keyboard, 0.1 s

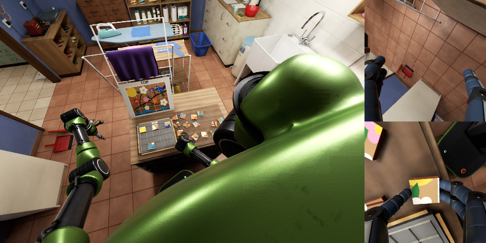R 11 919 299, 0 100 0, -11 0 -99, 46, tips 0 -32 146, 12 31 147, -12 31 147. L -592 774 358, -29 88 38, 53 48 -70, 126, tips 0 75 145, 12 -74 147, -12 -74 147. Base. Head -37 61. Camera 955, 0 88 48, 100 0 0

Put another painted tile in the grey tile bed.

R> a8 r11 w4 e5 x17 thumb 0 2 -1 index 0 -3 -1 middle 0 -2 -1
